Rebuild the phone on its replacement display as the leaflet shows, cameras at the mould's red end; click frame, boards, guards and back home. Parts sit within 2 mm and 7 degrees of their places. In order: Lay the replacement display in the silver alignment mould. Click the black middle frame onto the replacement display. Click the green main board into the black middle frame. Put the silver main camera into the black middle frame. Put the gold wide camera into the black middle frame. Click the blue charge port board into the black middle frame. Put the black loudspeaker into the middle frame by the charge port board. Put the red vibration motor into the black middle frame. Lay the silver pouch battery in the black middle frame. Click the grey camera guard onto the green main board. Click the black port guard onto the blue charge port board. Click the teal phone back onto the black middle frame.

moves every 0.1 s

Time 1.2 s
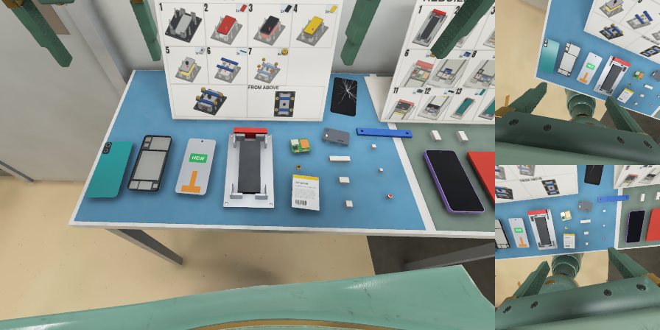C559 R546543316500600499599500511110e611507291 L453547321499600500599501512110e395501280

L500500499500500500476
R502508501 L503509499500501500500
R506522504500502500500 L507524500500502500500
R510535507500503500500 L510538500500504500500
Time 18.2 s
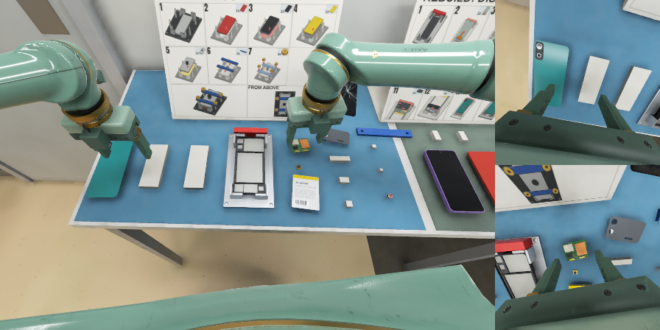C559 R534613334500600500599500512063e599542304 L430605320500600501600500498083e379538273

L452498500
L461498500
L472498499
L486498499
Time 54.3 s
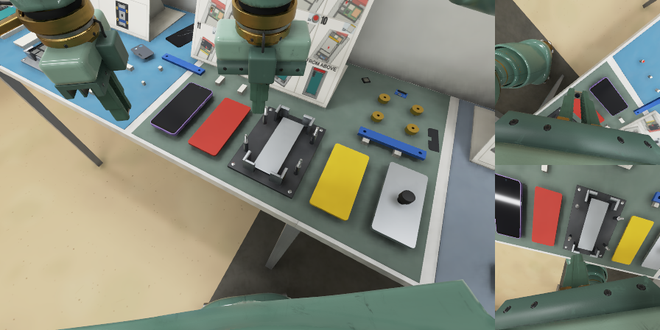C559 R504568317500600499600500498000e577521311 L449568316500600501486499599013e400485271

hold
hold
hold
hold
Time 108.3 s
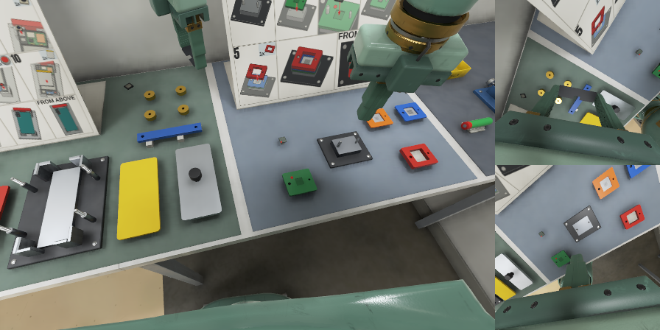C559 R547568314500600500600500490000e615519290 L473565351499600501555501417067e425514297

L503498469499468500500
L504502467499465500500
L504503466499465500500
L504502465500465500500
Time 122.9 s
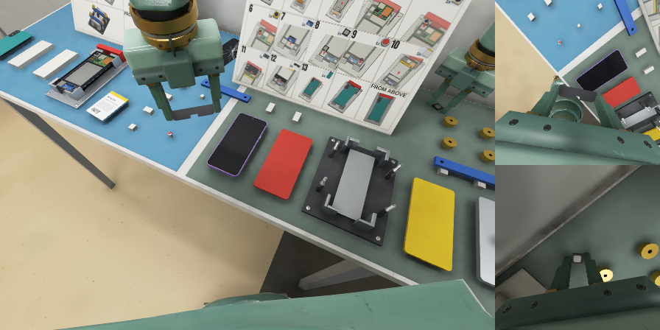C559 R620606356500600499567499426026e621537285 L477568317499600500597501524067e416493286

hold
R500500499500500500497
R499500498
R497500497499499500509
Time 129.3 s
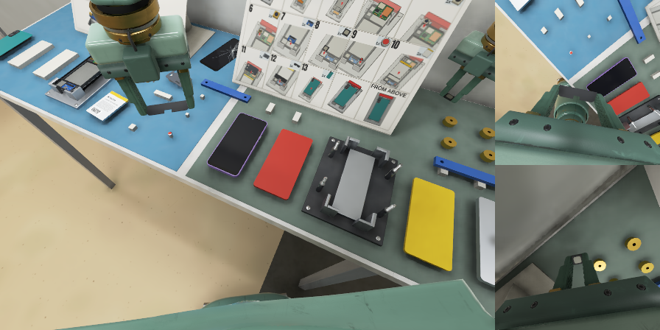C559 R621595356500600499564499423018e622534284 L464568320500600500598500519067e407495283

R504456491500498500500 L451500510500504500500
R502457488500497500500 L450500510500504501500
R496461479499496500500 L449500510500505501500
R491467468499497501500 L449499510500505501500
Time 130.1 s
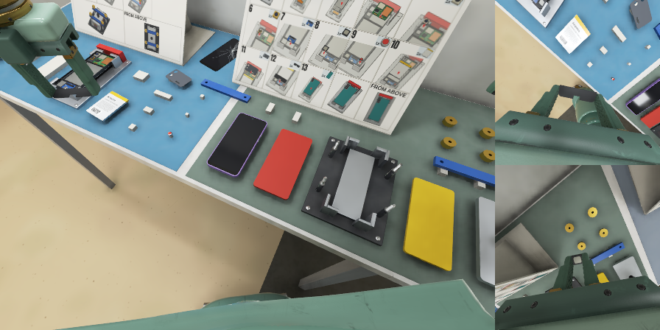C559 R614571329500600500571500429018e634527262 L421568329500600500600500506067e383506269

R477495450499497501500 L461500508500504501500
R473495451499497501500 L472499506
R467495456499497501500 L485499503500501501500
R461495463499495501500
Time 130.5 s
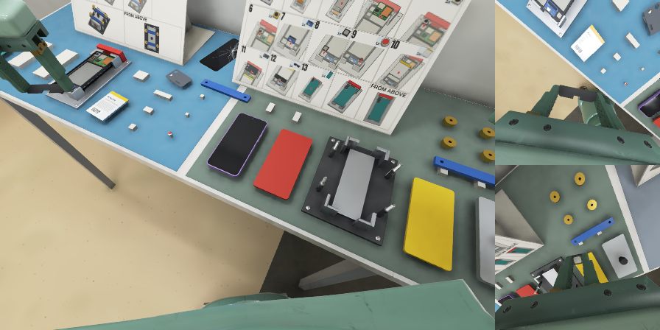C559 R602569310500600500574500433018e638530249 L410568331500600500600500503067e379509266

R454496473499485501500
R449497482499474501500
R446498493499469501500
R444499502499470501500
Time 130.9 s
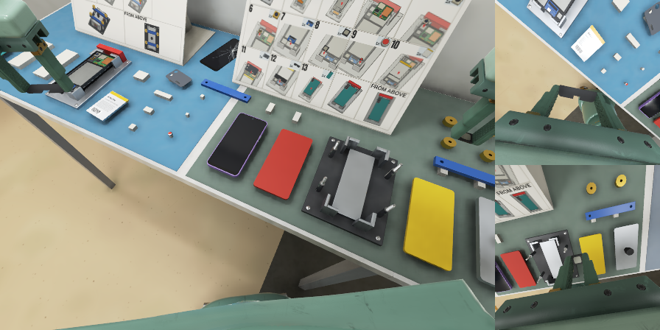C559 R581568304500600500593499464018e636528256 L410568331499600500600501503067e379509266

R444499507499472501500e481484551
R447500510500474501500e476482549
R455499510500478501500
R465499507500483501500
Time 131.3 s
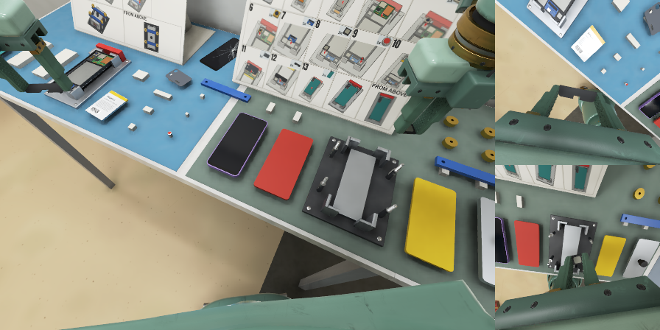C559 R561567307501600499600499498018e627521276 L411567331499600500600501503067e379508265

R480500503500490501500
hold
R499500500
hold
hold
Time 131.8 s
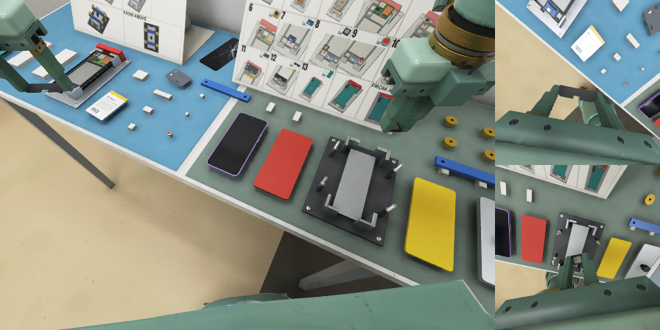C559 R557568308500600499600500503018e624520280 L411567331499600500600501503067e379508266

hold
hold
L499500499
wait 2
L500499500
hold
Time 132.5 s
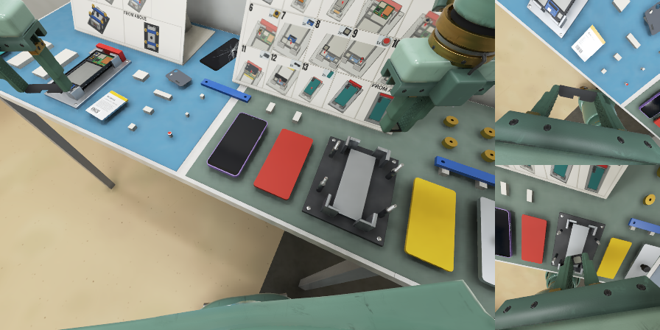C559 R557568308500600499600500503018e624520280 L410568331499600500600501503067e379508265

B501503499
B505512495
B511525489
B516536484
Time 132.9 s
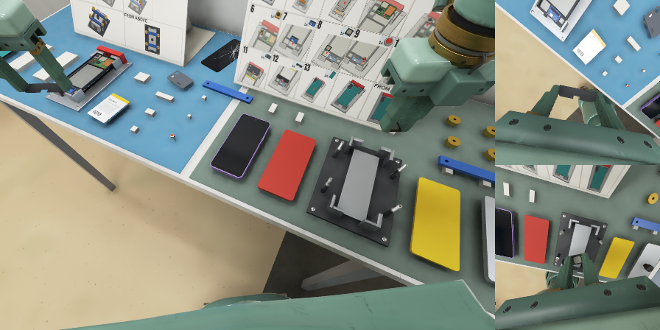C559 R557568308500600499600500503018e623520281 L410567331499600500600501503067e378508266

B519543481
B521547479
L501499499 B521547478
B519543480
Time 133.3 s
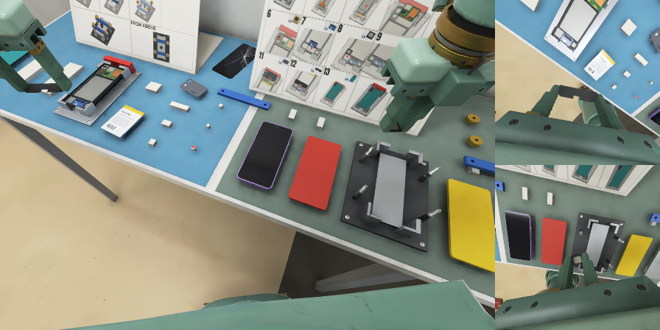C559 R557567308500600499600500503018e624520280 L410567331499600500600501503067e379508265

B516535484
B511524489
B505512495
B503510496
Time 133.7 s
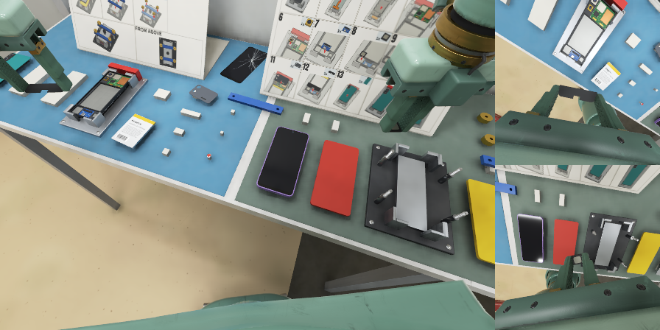C559 R557567308500600499600500503018e624520280 L410568330500600500600500503067e380508265

B506520492
R498499500 B511534485
L495503501500500499500 B514545480
B516551478
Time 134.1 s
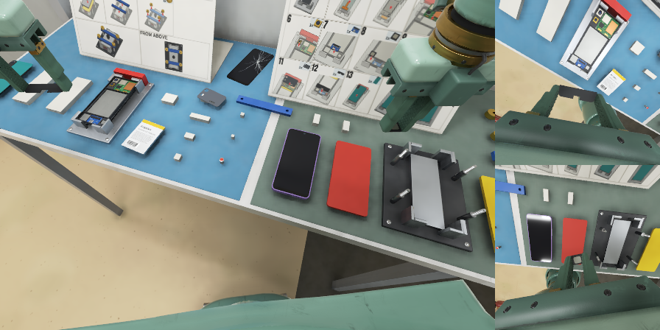C559 R557567308500600499600500503018e624520280 L410568331499600500600501503067e379508265

B517552477
B516549478
B513541482
B509529487
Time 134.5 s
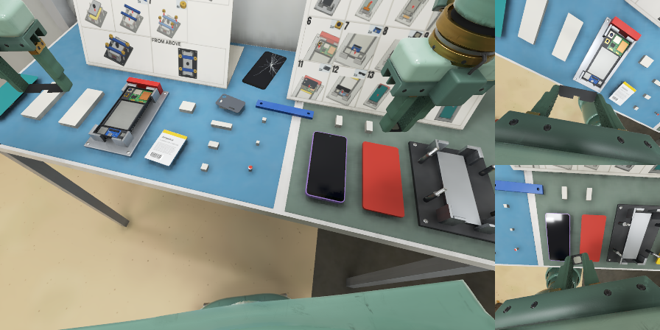C559 R557567308500600499600500503018e625520280 L410568331500600500600500503067e380509265

B504514494
B502511495
B504520491
B507535485
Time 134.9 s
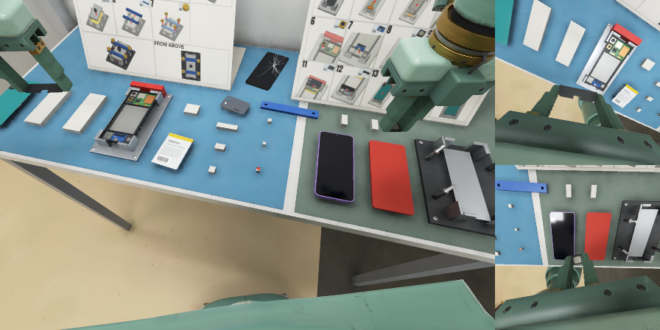C559 R557568308499600499600501503018e622520281 L410567331499600500600501503067e378509266

L495502500 B509546481
B511553477
B511553476
B510549478
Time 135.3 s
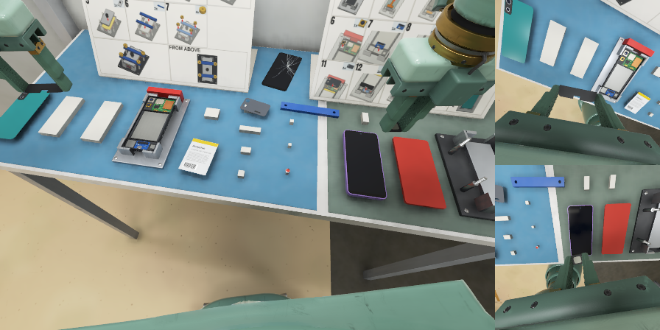C559 R557567308500600499600500503018e624520280 L410568331500600500600500503067e379509265

B508540483
B505526489
B502513494
B501512495
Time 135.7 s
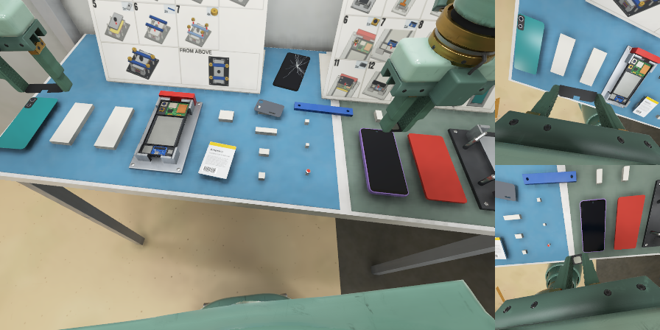C559 R557567308500600499600500503018e624520280 L410568331500600500600500503067e380509265

B502522491
B503536485
B504547481
B505552478
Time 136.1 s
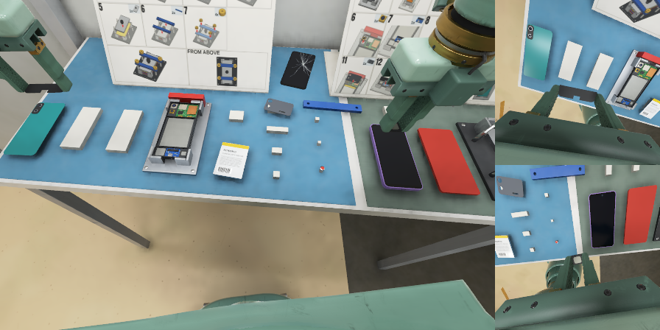C559 R557567308500600499600500503018e624520280 L410568331500600500600500503067e379509265

B505553477
B505549479
B504540483
B502527489
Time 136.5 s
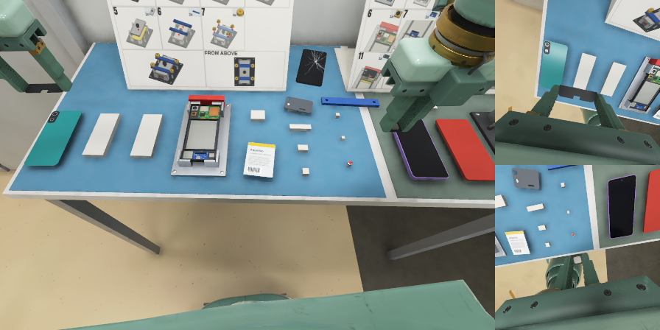C559 R557567308500600499600500503018e625520280 L410568331500600500600500503067e380509265

hold
hold
hold
hold
